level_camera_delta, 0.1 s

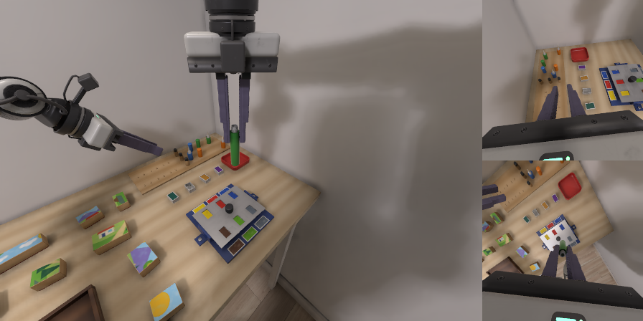R -13 176 308, 0 100 0, 100 0 4, 18. L -251 287 423, 47 72 51, 74 -1 -67, 24. Base. Head -12 38. Camera 1270, 0 62 79, 100 0 0

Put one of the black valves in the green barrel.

R501500500500501499495 L525525535491485508500 B500500500
